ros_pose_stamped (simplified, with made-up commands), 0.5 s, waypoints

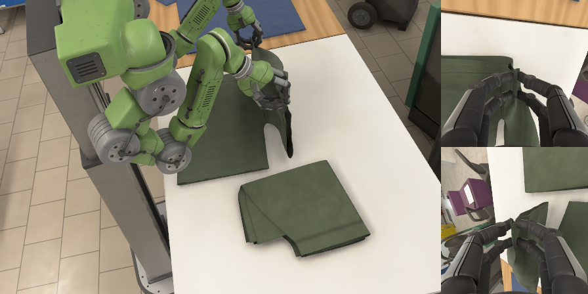R 393 -193 253, 61 -10 -79, -78 12 -62, 0, tips 18 -7 144, 18 8 143, -18 9 143, -18 -8 143. L 453 217 142, 28 -5 -96, 95 -14 28, 1, tips 19 9 145, 18 -8 143, -18 -8 143, -18 9 144. Base. Camera 65 -993 1064, 11 65 -75, 94 -31 -13
right_pose: {position: {x: 0.3932, y: -0.1926, z: 0.2526}, orientation: {x: -0.616, y: 0.718, z: -0.250, w: 0.208}}
right_gripper: {position: 0.0000}
right_thumb: {thumb_x: 0.0181, thumb_y: -0.0072, thumb_z: 0.1439}
right_index: {index_x: 0.0184, index_y: 0.0082, index_z: 0.1430}
right_middle: {middle_x: -0.0184, middle_y: 0.0090, middle_z: 0.1434}
right_ring: {ring_x: -0.0184, ring_y: -0.0076, ring_z: 0.1433}
left_pose: {position: {x: 0.4534, y: 0.2175, z: 0.1423}, orientation: {x: 0.751, y: 0.645, z: 0.090, w: 0.110}}
left_gripper: {position: 0.0012}
left_thumb: {thumb_x: 0.0189, thumb_y: 0.0094, thumb_z: 0.1445}
left_index: {index_x: 0.0184, index_y: -0.0078, index_z: 0.1432}
left_middle: {middle_x: -0.0184, middle_y: -0.0078, middle_z: 0.1434}
left_ring: {ring_x: -0.0184, ring_y: 0.0093, ring_z: 0.1441}
base: {forward: 0.0000, left: 0.0000, turn_left: 0.000}

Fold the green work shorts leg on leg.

right_pose: {position: {x: 0.3982, y: -0.1926, z: 0.2531}, orientation: {x: -0.616, y: 0.718, z: -0.250, w: 0.208}}
right_thumb: {thumb_x: 0.0182, thumb_y: 0.0159, thumb_z: 0.1297}
right_index: {index_x: 0.0184, index_y: -0.0234, index_z: 0.1221}
right_middle: {middle_x: -0.0184, middle_y: -0.0242, middle_z: 0.1216}
right_ring: {ring_x: -0.0184, ring_y: 0.0248, ring_z: 0.1218}
left_pose: {position: {x: 0.4576, y: 0.2178, z: 0.1421}, orientation: {x: 0.751, y: 0.645, z: 0.090, w: 0.107}}
left_gripper: {position: 0.0000}
left_thumb: {thumb_x: 0.0189, thumb_y: -0.0155, thumb_z: 0.1296}
left_index: {index_x: 0.0184, index_y: 0.0248, index_z: 0.1222}
left_middle: {middle_x: -0.0184, middle_y: 0.0249, middle_z: 0.1215}
left_ring: {ring_x: -0.0184, ring_y: -0.0249, ring_z: 0.1216}
base: {forward: -0.0030, left: 0.0000, turn_left: 0.000}
